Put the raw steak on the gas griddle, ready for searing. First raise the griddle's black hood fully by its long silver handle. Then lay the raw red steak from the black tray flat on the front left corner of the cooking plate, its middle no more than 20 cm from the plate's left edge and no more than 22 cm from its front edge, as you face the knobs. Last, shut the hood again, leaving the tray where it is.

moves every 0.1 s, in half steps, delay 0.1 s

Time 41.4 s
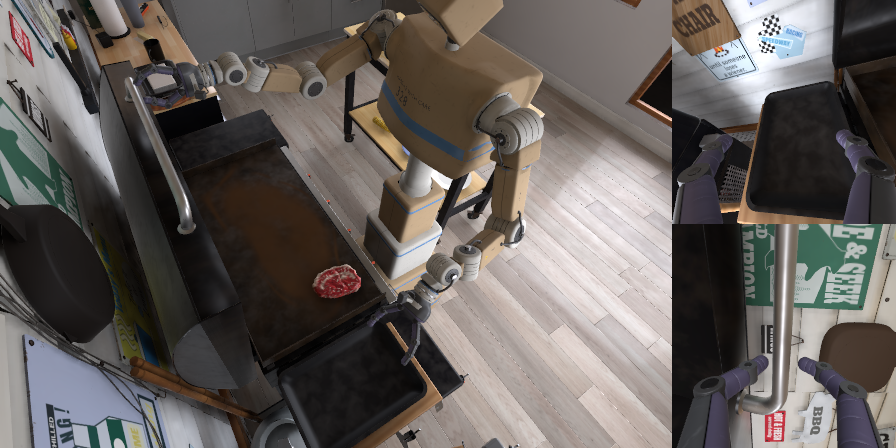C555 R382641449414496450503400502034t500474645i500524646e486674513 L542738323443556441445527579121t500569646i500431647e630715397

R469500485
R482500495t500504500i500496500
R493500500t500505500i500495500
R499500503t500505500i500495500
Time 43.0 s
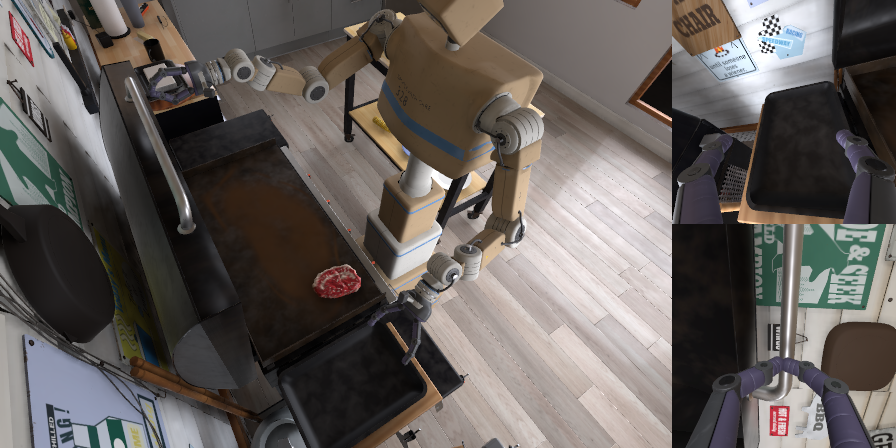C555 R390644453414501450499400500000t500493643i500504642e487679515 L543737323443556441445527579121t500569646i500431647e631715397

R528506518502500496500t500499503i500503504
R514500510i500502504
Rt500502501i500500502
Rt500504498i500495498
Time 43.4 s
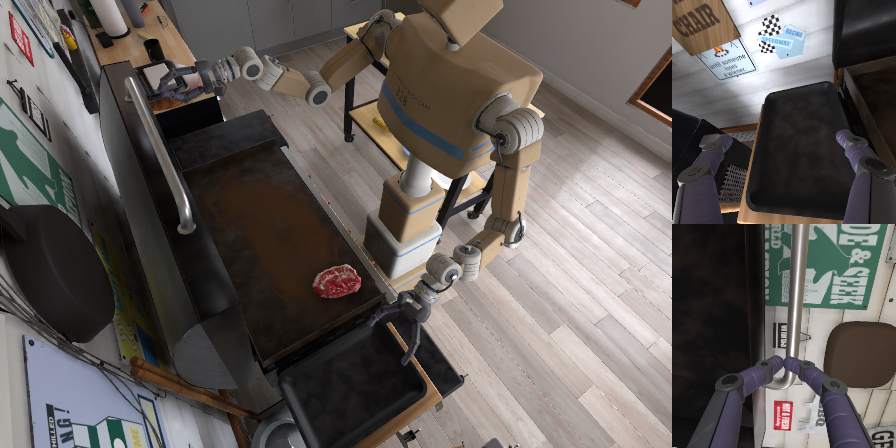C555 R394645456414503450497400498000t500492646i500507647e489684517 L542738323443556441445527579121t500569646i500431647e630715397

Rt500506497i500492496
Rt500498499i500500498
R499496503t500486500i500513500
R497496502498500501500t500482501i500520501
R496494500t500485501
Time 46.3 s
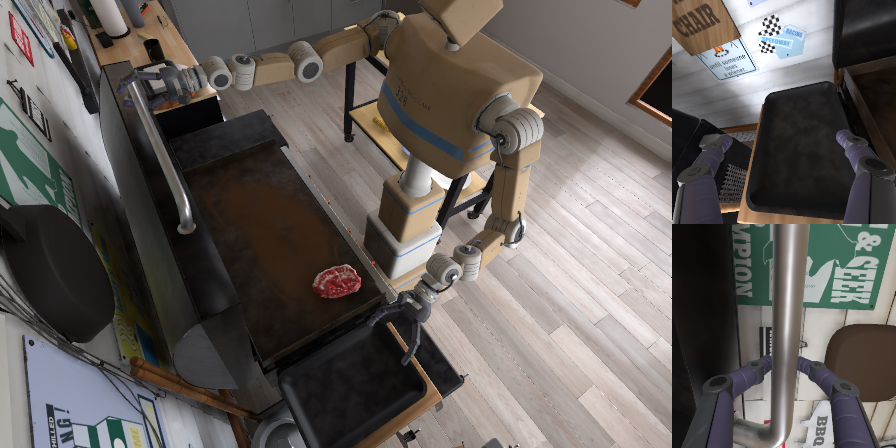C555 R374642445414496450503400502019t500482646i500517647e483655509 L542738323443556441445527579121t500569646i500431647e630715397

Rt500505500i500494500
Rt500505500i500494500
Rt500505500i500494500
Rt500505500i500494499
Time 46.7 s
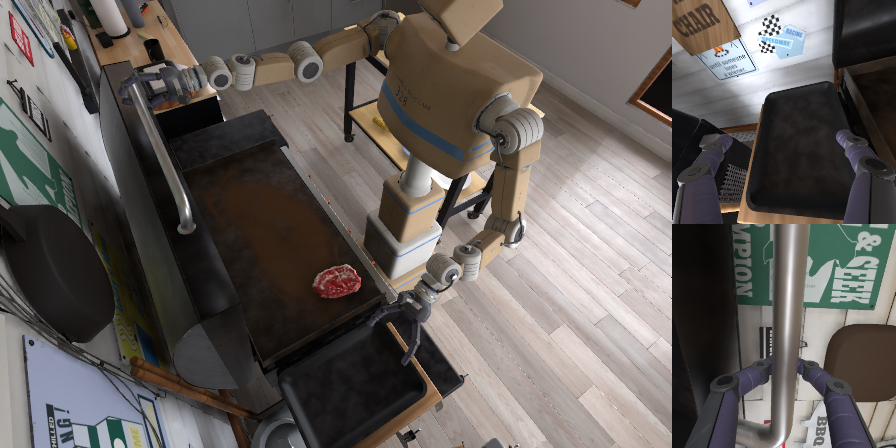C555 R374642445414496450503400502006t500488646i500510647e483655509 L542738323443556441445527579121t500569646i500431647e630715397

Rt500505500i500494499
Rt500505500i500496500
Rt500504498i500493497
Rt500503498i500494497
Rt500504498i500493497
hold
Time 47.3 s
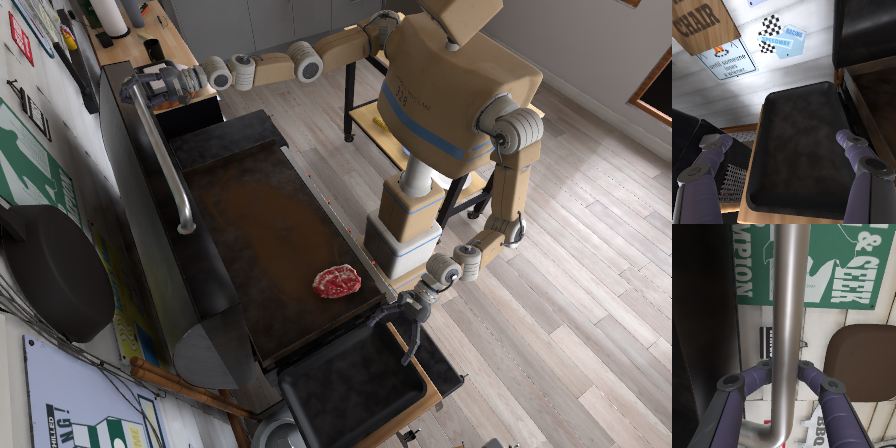C555 R374642445414496450503400502000t500492646i500505646e483655509 L542738323443556441445527579121t500569646i500431647e630715397

hold
R513498509
R518498512t500504499i500495498
R524498518501500497500
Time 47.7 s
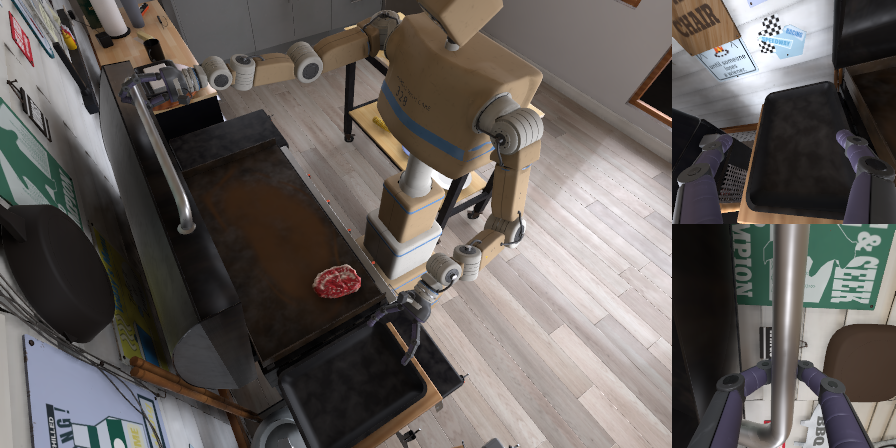C555 R375642445414496450503400502000t500492646i500505647e483657509 L542738323443556441445527579121t500569646i500431647e630715397

R529498519t500504498
R536498522t500508496i500490495
R543498527502500499500t500516491i500476486
R550498530t500523487i500465477
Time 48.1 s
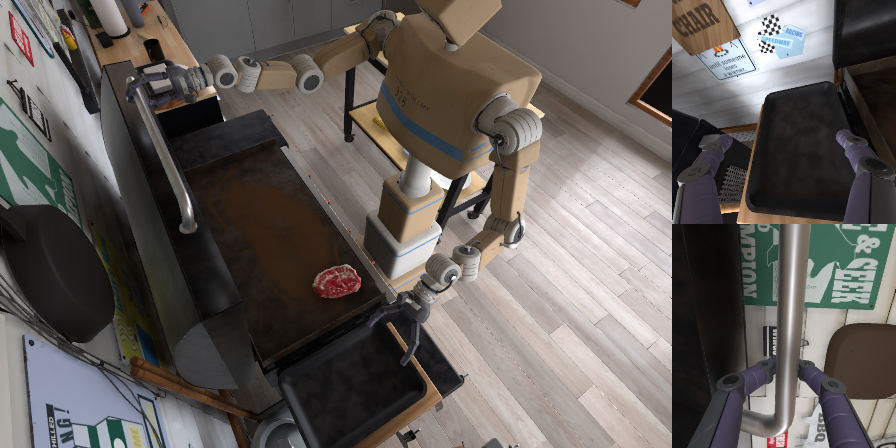C555 R378643447414498450502400501000t500492647i500507648e484668512 L542738322443557441445527579121t500569646i500431647e631715397

R551500531501500497500
R551502531502500496500i500468479
R548504531502500496500
R543504527502500496500i500469480
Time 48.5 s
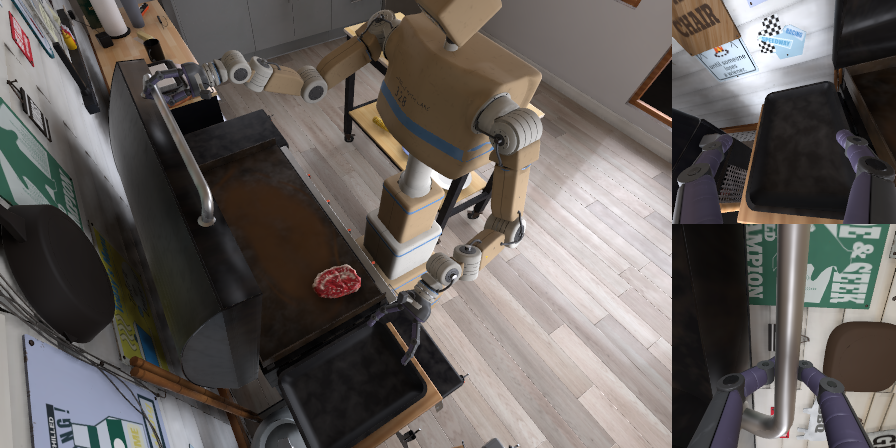C555 R387644452413501450499400500000t500493646i500504646e487679515 L542738323443556441445527579121t500569646i500431647e631715397

R538504523502500496500
R531502518
R523500514501500497500
R515498509
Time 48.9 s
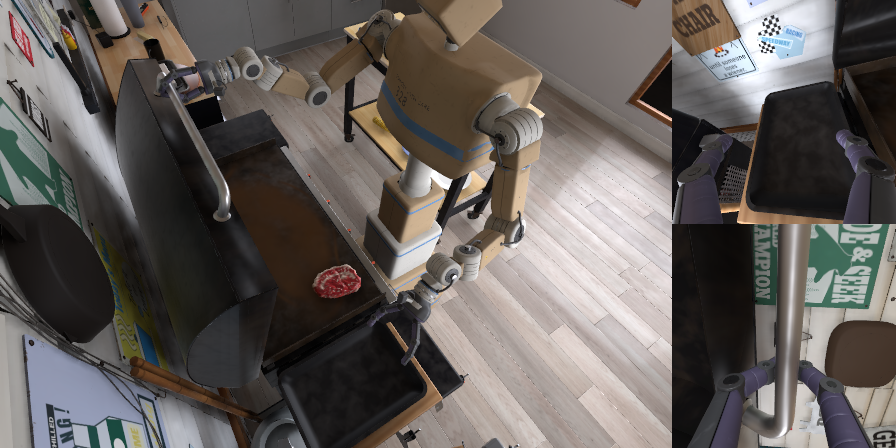C555 R394646456413504450496400498000t500493646i500504646e490685517 L542738323443556441445527579121t500569646i500431647e631715397

hold
hold
hold
R513498509502500499500
R523500514503500498500
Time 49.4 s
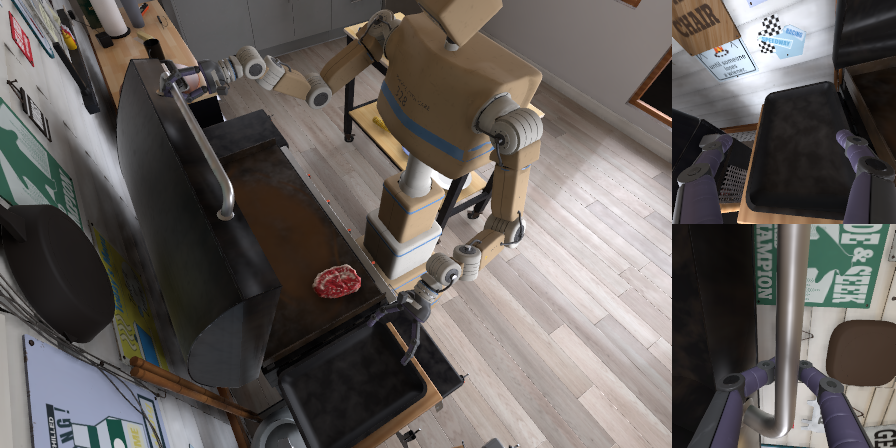C555 R396646457413505450495400498000t500493646i500504646e490686518 L542738323443556441445527579121t500569646i500431647e631715397

R535506520504500495500
R543510527503500493500
R551514531505500492500
R555516534505502492500
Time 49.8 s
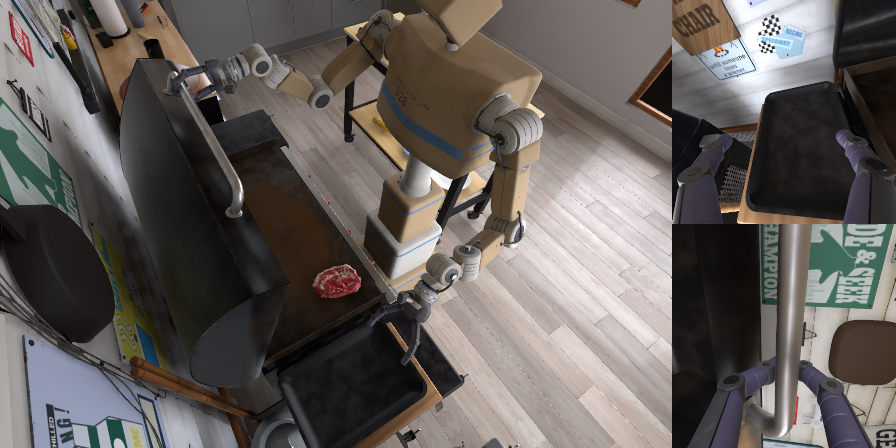C555 R401648460414509451492400496000t500494646i500504646e492690519 L542738323443556441445527579121t500569646i500431647e631715397

R557520532505502492500
R557522532503502493500
R555522534502500496500
R555524534
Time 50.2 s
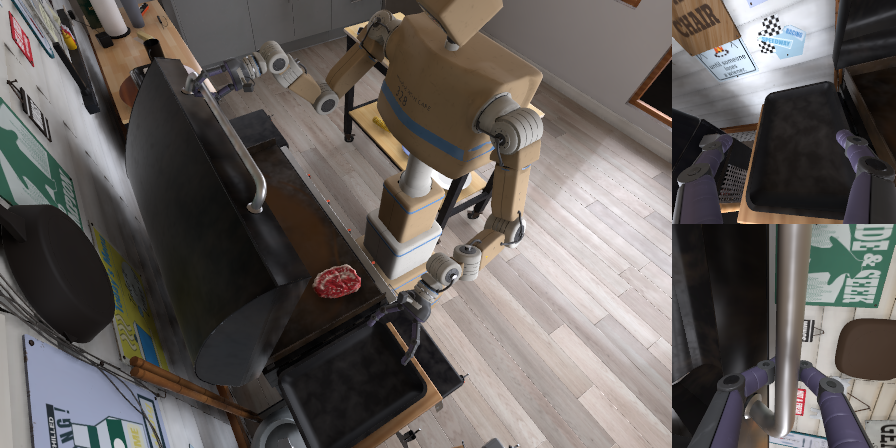C555 R413653467414515452487401493000t500494646i500504646e496697523 L542738323443556441445527579121t500569646i500431647e630715397

R554526532499500503500
R552528533498500504500
R551528531496498505500
R551530531495498508500
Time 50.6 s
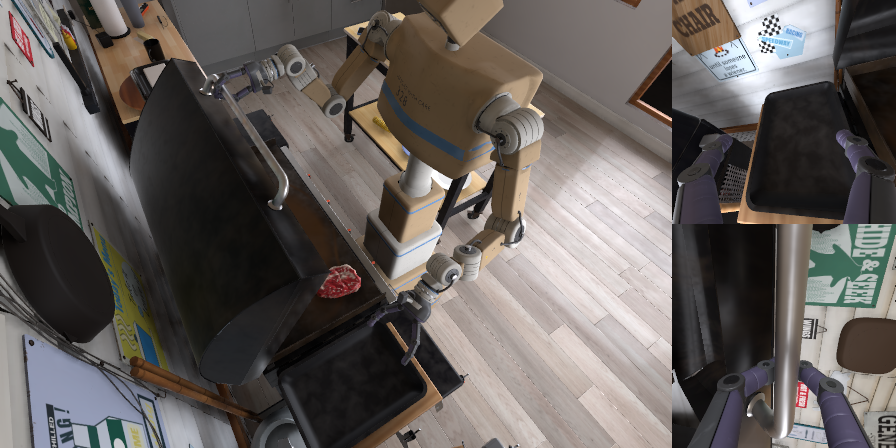C555 R424659473414514452488401493000t500494646i500504646e503705530 L542738323443556441445527579121t500569646i500431647e630715397

R551532531494498509500
R552534533492496510500
R555538534493494512500
R561544535494492513500
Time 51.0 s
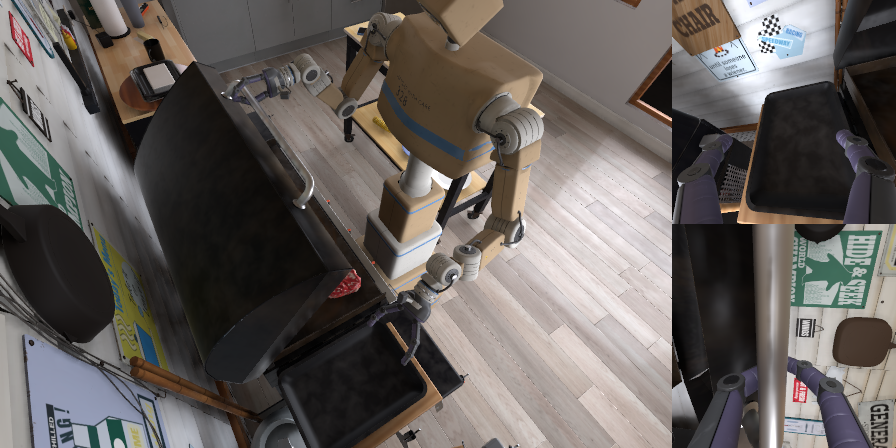C555 R434666479414506449494400497000t500493646i500504646e515714540 L542738323443556441445527579121t500569646i500431647e630715397

R558542534493490514500
R561548535490488514500t500519489i500474483
R564556537491488515500t500512493i500483490
R562558536494488516500t500505497i500492496
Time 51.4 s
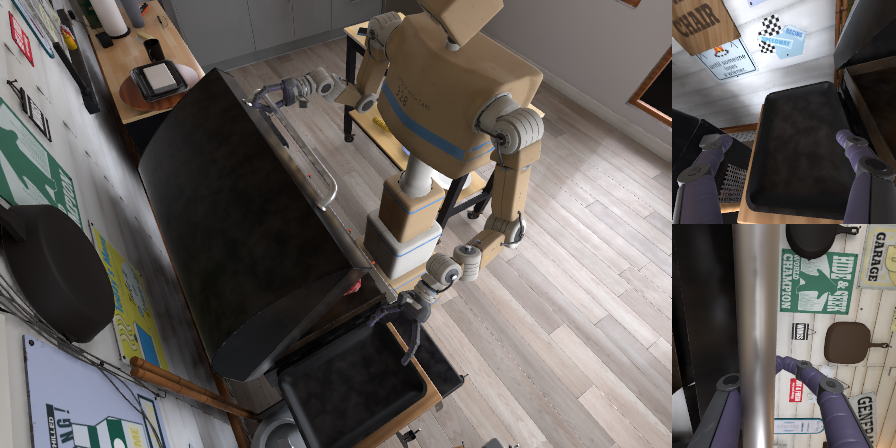C555 R447677486418494444505400503000t500493646i500503646e536719558 L542738323443556441445527579121t500569646i500431647e630715397

R558562534494488513500t500502499i500499499
R555566534496490512500t500503499
R551570531497492509500t500503499
R547570529499492506500t500504499
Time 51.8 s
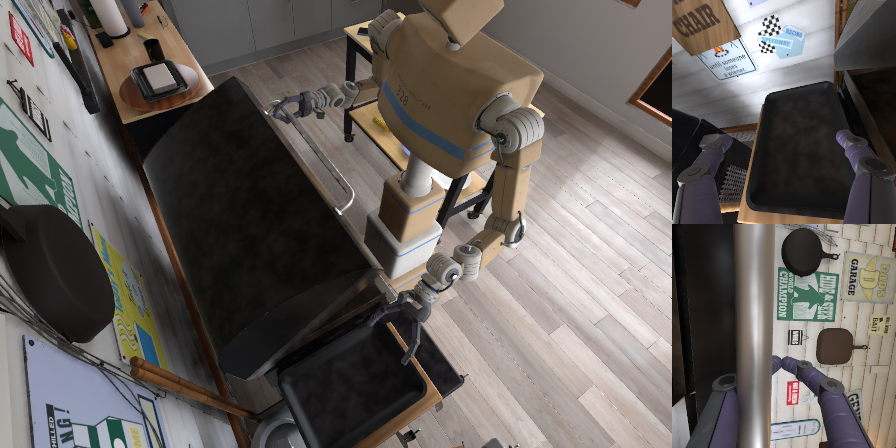C555 R460692493423483438515401509000t500490646i500504646e556715573 L542738323443556441445527579121t500569646i500431647e630715397

R545574528t500508497i500494497
R540574524t500517492i500482489
R536574522505498497500t500524487i500473481
R535574520507500493500t500517492i500482489
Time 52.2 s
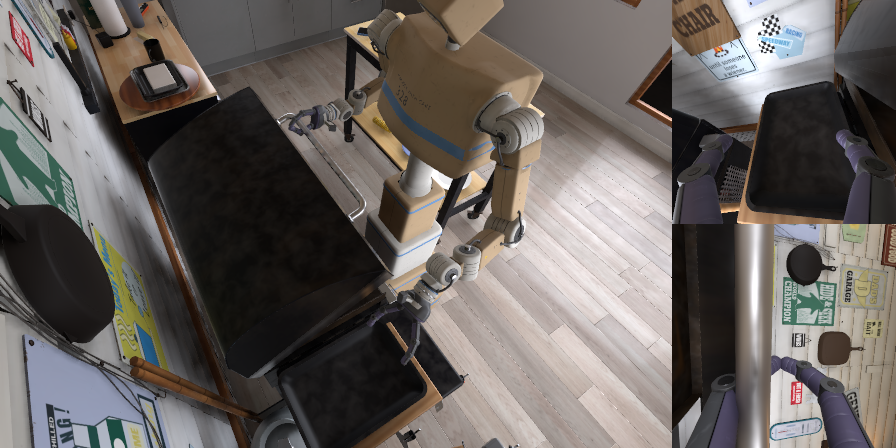C555 R470709498426480436517402511000t500490645i500502644e567711578 L542738323443556441445527579121t500569646i500431647e630715397

R532578520508502490500t500510496i500491495
R532582520507502488500t500503500i500501501
R530580517509504487500t500502500i500503501
R527582516510504486500t500503499
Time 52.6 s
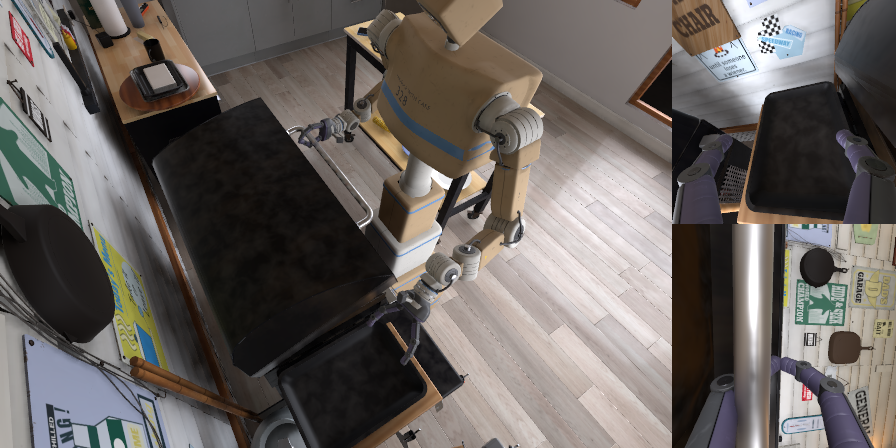C555 R476728502425484436514401509000t500489645i500502644e571709577 L542738323443556441445528579121t500569646i500431647e630715397

R525576513509504485500t500509497i500495498
R522578512509506485500t500519492i500483490
R518574510509506485500t500526488i500473482
R514568507509506485500t500522490i500479487
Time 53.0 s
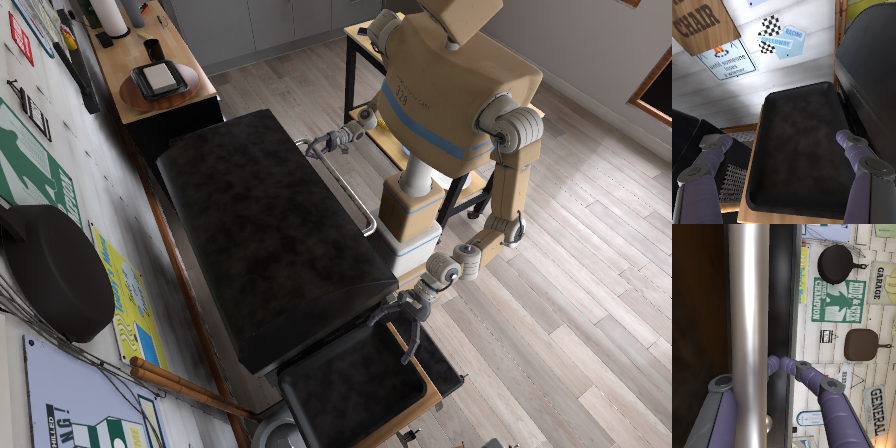C555 R481747506422492438507400505000t500488645i500500643e572711573 L542737323443556441445528579121t500569646i500431647e630715397

R514560507509506485500t500515494i500489494
R513552506510504486500t500508498i500498500
R513544506509504487500t500504500i500504502
R513538506509504487500
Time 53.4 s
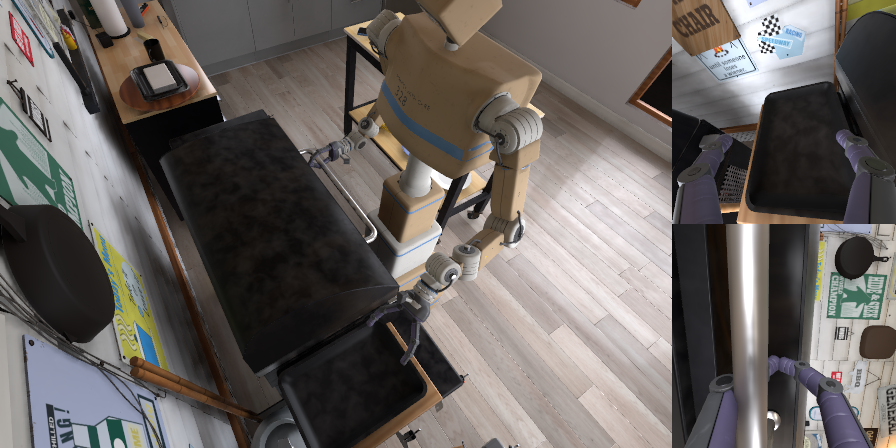C555 R483762507419498441502400501000t500488645i500500643e570714568 L542738323443556441445528579121t500569646i500431647e630715397

R512530504509502487500t500506498
R512522504509502487500t500516494i500490495
R512516504t500525488i500478486
R512512504507500488500t500528486i500475483
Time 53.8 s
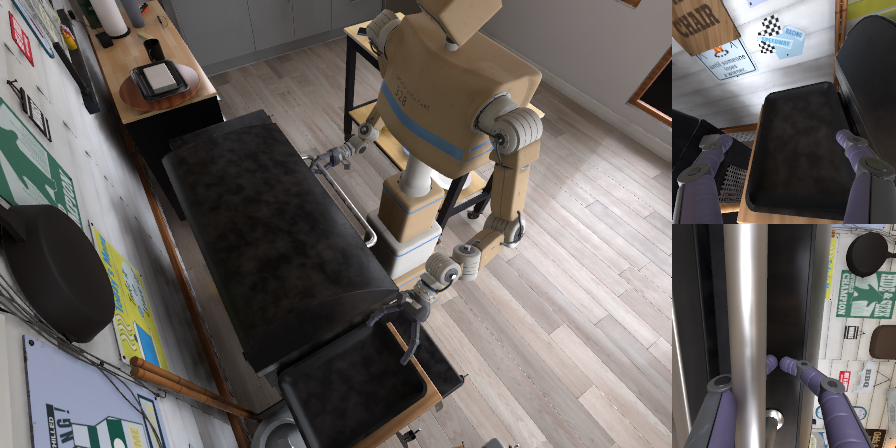C555 R483770507418501442499400499000t500485646i500501644e567716565 L542738323443556441445528579121t500569646i500431647e630715397

R513510506507500488500t500521491i500486491
R516510506t500514495i500495497
R517510508507502488500t500507499i500505503
R518510510t500506499i500506503
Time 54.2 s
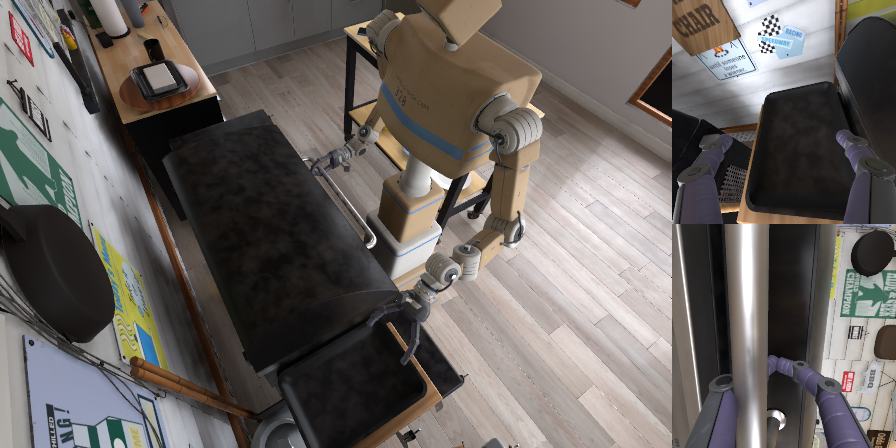C555 R483773507418503442498400499000t500487646i500498642e566717563 L542738323443556441445528579121t500569646i500431647e630715397

R521510510t500507498
R522512512507500488500t500512496i500497499
R523516514509502487500t500506497i500503500
R522518512507502488500t500493499i500518502
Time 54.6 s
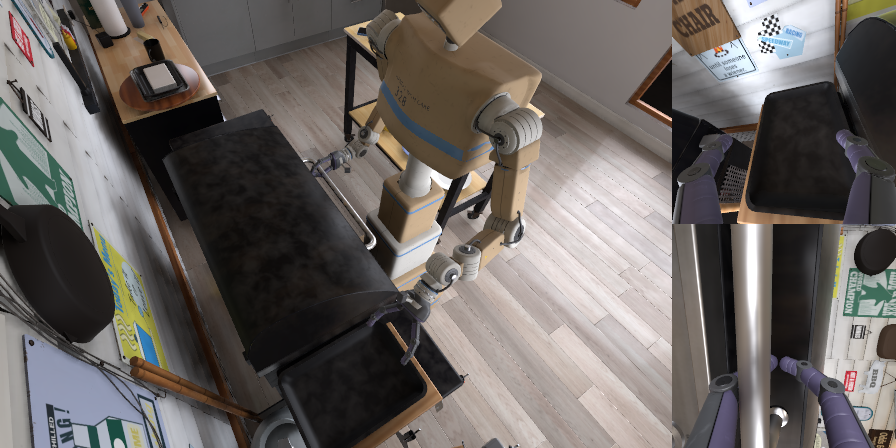C555 R484776508418504443496400498001t500485647i500502644e565717562 L542738323443556441445527579121t500569646i500431647e631715397

R517514508t500484499i500528503
R508508505505500492500t500485500i500524502
hold
Rt500497500i500505500
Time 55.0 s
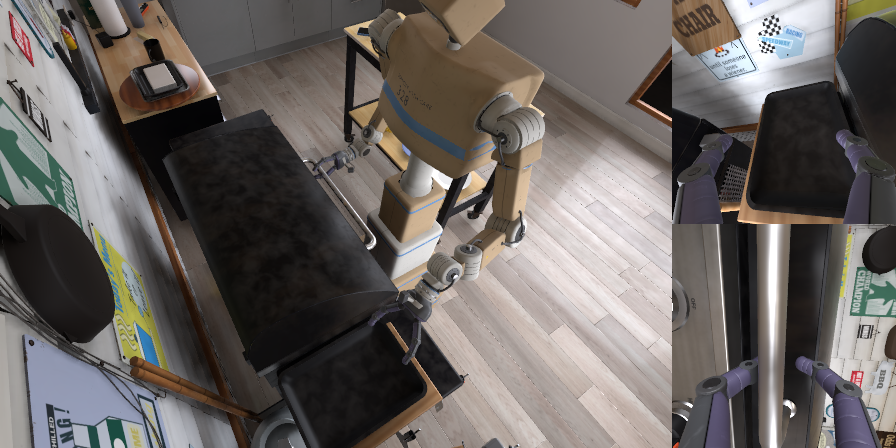C555 R487778510418509444492400495036t500472646i500525647e567716563 L543738323443556441445527579121t500569646i500431647e630715397

Rt500500499
Rt500501500
R501500502t500501500
hold
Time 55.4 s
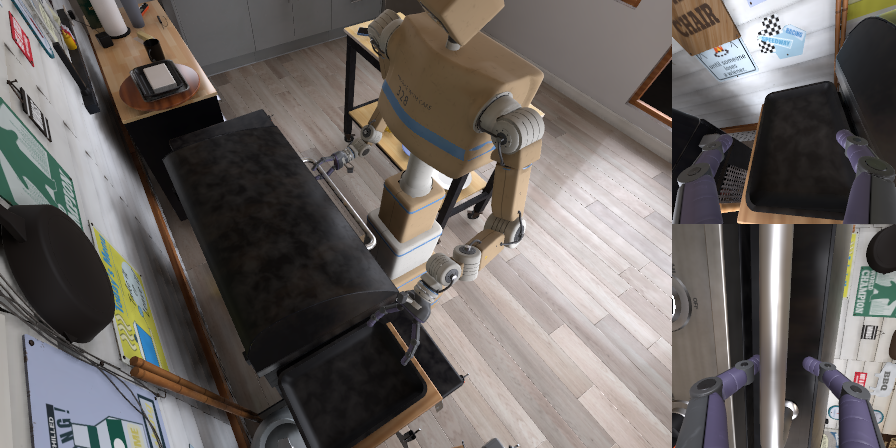C555 R487779509418511444491401495043t500469646i500529647e567716563 L542738323443556441445527579121t500569646i500431647e630715397

hold
hold
R514498510t500489500i500512500
R526498519t500485500i500515500
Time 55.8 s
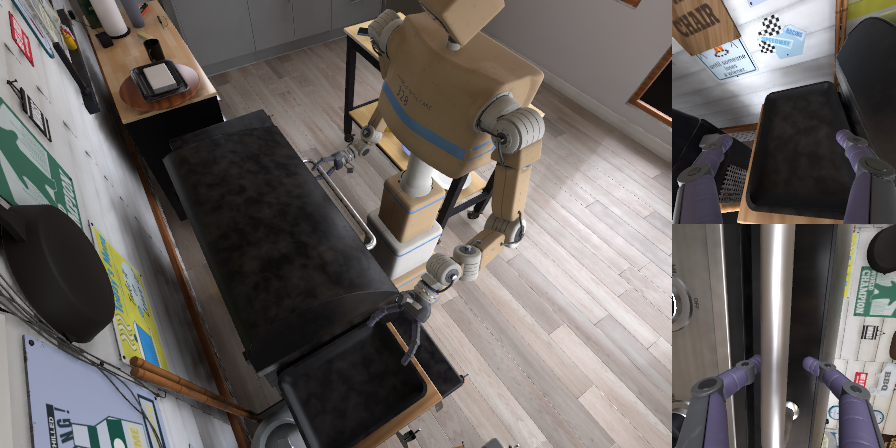C555 R487779509418511444491401494044t500469646i500530647e567716563 L542738323443556441445527579121t500569646i500431647e630715397

R540496529
R550496537
R559498543
R561494544
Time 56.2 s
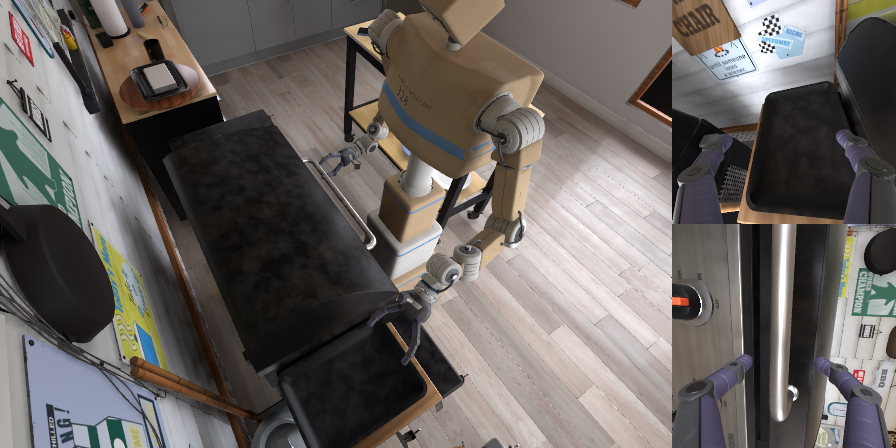C555 R496779515418511444491401494072t500455646i500544647e572714566 L542738323443556441445527579121t500569646i500431647e630715397

R566482548
R568470546
R561454544
R545448533
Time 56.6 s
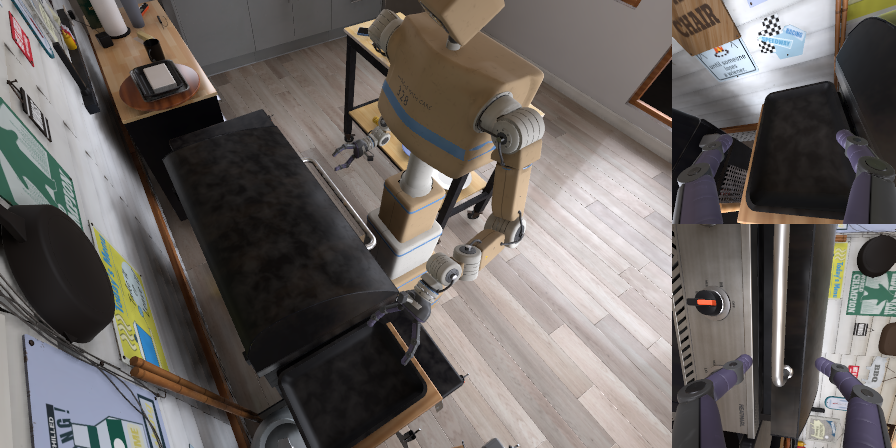C555 R510775525418511444490401494072t500455646i500544647e580707572 L542738323443556441445527579121t500569646i500431647e630715397

R526464519
hold
R498496501
hold
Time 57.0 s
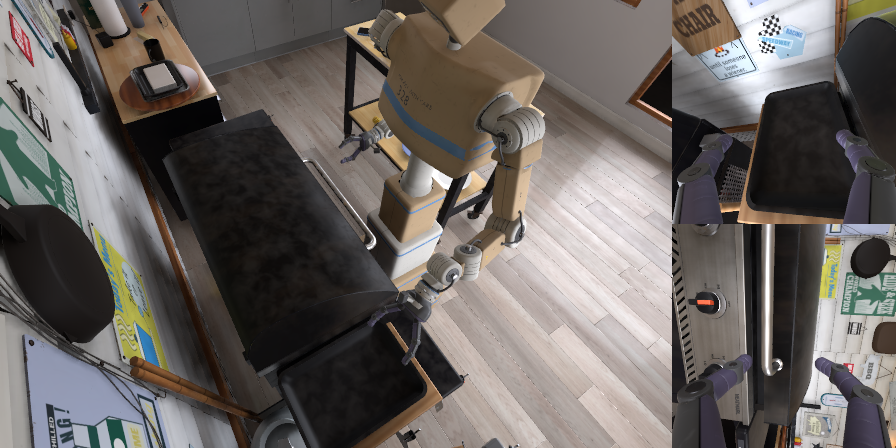C555 R515769528418511444491401494072t500455646i500544647e587701577 L543738323443556441445527579121t500569646i500431647e630715397

hold
hold
hold
hold
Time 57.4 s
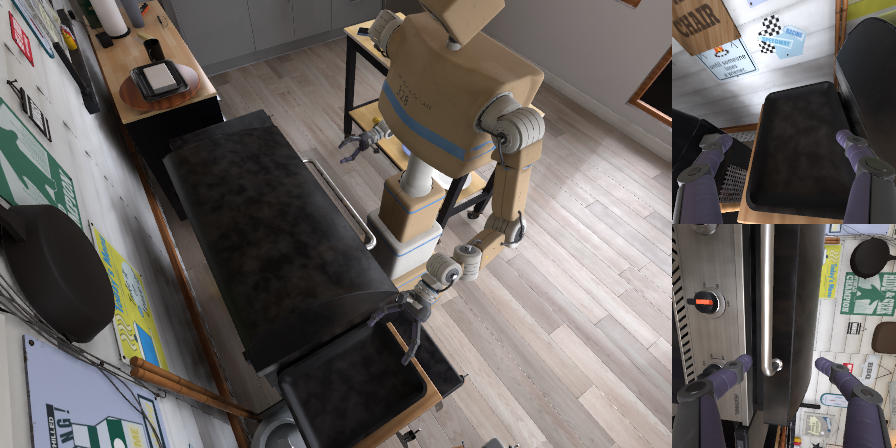C555 R514768528418511444491401494072t500455646i500544647e587701576 L542738323443556441445527579121t500569646i500431647e630715397

hold
hold
hold
hold
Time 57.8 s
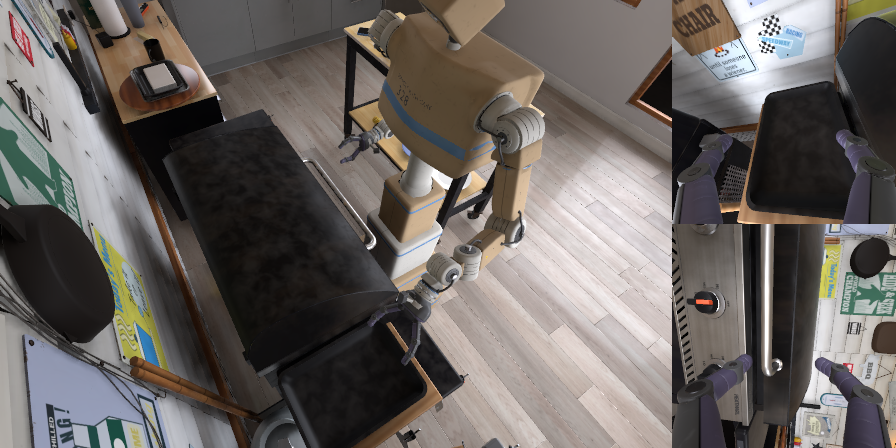C555 R514768528418511444491401494072t500455646i500544647e587701576 L542738323443556441445527579121t500569646i500431647e630715397

done
